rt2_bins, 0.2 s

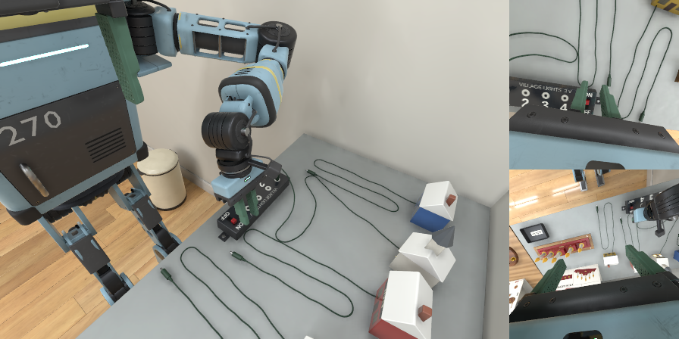R 427 -65 1284, 0 0 -100, 0 100 0, 110. L 443 160 933, 28 -2 -96, -4 -100 1, 24. Base. Camera 662 -116 1390, -44 59 -67, 79 61 2

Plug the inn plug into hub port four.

0 128 128 128 128 128 128 0 132 111 116 131 160 138 200 128 128 128
